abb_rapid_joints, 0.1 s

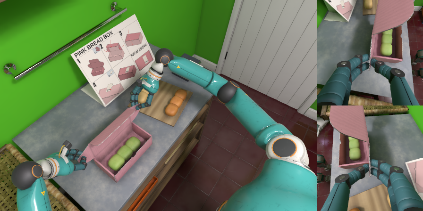R joints 92 55 -27 74 -85 89 -140, 651 -159 157, 14 61 -78, 99 -12 8, 0, tips 0 -9 145, 12 7 146, -12 6 147. L joints 95 56 -34 73 -82 85 -141, 656 142 154, 14 -61 -78, -99 -11 -9, 0, tips 0 8 145, 12 -7 146, -12 -7 146. Torso joints 341. Base. Camera 224 245 916, 37 -48 -79, -79 -61 0
T_ROB_R: MoveAbsJ [91.9,55.2,-27.1,73.7,-85.0,88.7,-140.2], vmax, fine, tool0;
T_ROB_R: g_MoveTo 0.0;
T_ROB_R: Set_thumb [0.0,-8.6,145.0];
T_ROB_R: Set_index [11.5,6.8,146.2];
T_ROB_R: Set_middle [-11.5,5.6,146.7];
T_ROB_L: MoveAbsJ [95.4,55.9,-34.5,72.6,-81.7,84.5,-140.8], vmax, fine, tool0;
T_ROB_L: g_MoveTo 0.0;
T_ROB_L: Set_thumb [0.0,7.6,144.8];
T_ROB_L: Set_index [11.5,-7.0,146.5];
T_ROB_L: Set_middle [-11.5,-7.2,146.4];
Set_torso [341.1];
Set_base [0.0,0.0,0.0];

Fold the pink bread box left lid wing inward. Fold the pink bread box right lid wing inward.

T_ROB_R: MoveAbsJ [87.8,58.1,-25.9,83.1,-87.5,83.4,-128.0], vmax, fine, tool0;
T_ROB_R: Set_thumb [0.0,-1.3,141.9];
T_ROB_R: Set_index [11.5,1.7,144.3];
T_ROB_R: Set_middle [-11.5,-0.5,144.1];
T_ROB_L: MoveAbsJ [91.7,59.2,-33.8,82.1,-84.5,78.7,-128.2], vmax, fine, tool0;
T_ROB_L: Set_thumb [0.0,0.6,141.6];
T_ROB_L: Set_index [11.5,-0.4,143.7];
T_ROB_L: Set_middle [-11.5,-1.5,144.2];
Set_base [0.0,-0.1,0.0];
